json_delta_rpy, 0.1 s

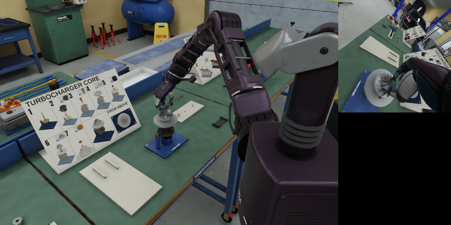R 329 -503 179, 0 0 -100, 81 59 0, 3, tips 15 28 89, 15 50 92, 6 37 59, -8 34 53, -18 33 48. Base. Camera 252 360 716, 6 -84 -54, -100 -5 -3

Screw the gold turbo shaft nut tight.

{"arm": {"rotation": {"roll": 0.0, "pitch": 0.0, "yaw": -1.5}, "grip": 0.00}}
